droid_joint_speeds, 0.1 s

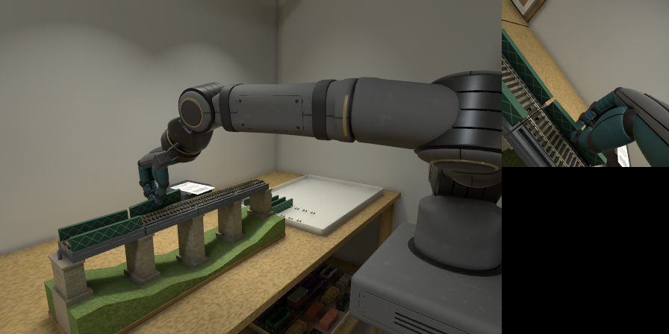R joints -102 69 -91 93 59 43 5, 486 334 1003, 20 -8 -98, 98 11 19, 0, tips 13 33 104, 18 46 105, 3 45 105. Torso joints 538. Base. Camera 6 622 1181, 64 -74 -23, -76 -65 -1

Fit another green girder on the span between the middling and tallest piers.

[0.15, -0.18, 0.13, -0.02, 0.11, 0.09, -0.07, 1.00, 0.000, 0.000, 0.000, 0.000, 0.000, 0.000, 0.000, 0.000, 0.000, 0.000, 0.000, 0.000, 0.00]
